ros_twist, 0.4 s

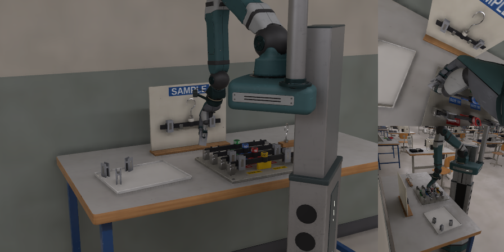R 378 -159 137, -2 33 -94, 57 -77 -28, 15, tips 15 32 124, 21 62 125, 4 63 125. Base. Camera -369 1445 593, 44 -87 -23, -89 -45 -1

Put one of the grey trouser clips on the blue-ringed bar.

twist: {linear: {x: -0.121, y: -0.128, z: -0.038}, angular: {x: -0.55, y: 0.11, z: 0.63}}
gripper: {position: 0.000}
thumb: {thumb_x: -0.002, thumb_y: -0.002, thumb_z: 0.001}
index: {index_x: 0.000, index_y: 0.000, index_z: 0.000}
middle: {middle_x: 0.002, middle_y: -0.004, middle_z: -0.001}
cmd_vel: {linear: {x: 0.000, y: 0.000}, angular: {z: 0.000}}
